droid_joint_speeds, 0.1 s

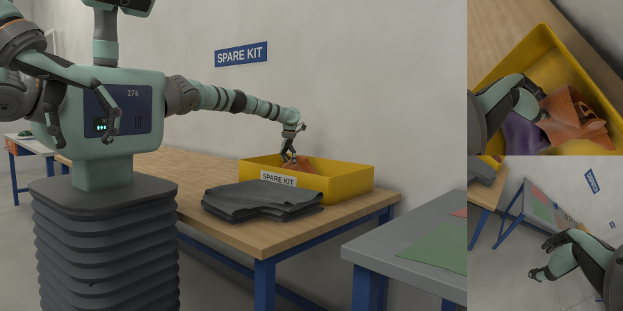R joints -32 130 39 108 155 -41 -23, 463 -251 302, 6 7 -100, 64 76 9, 47, tips 13 10 105, 18 69 105, 4 69 105. L joints -30 84 10 36 135 -92 145, 92 817 75, 55 3 -84, 83 10 55, 0, tips -1 -26 102, 17 -32 101, 4 -40 105. Torso joints 249. Base. Camera 909 -441 349, -67 72 -16, 73 68 0

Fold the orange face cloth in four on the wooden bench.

[-0.02, 0.02, 0.01, -0.01, 0.01, 0.01, -0.01, 0.42, 0.000, 0.000, 0.000, 0.000, 0.000, 0.000, 0.000, 0.000, 0.000, 0.02, -0.04, -0.01, -0.04, -0.03, 0.02, -0.06, 1.00, 0.000, 0.000, 0.000, 0.000, 0.000, 0.000, 0.000, 0.000, 0.000, 0.000, 0.000, 0.000, 0.00]
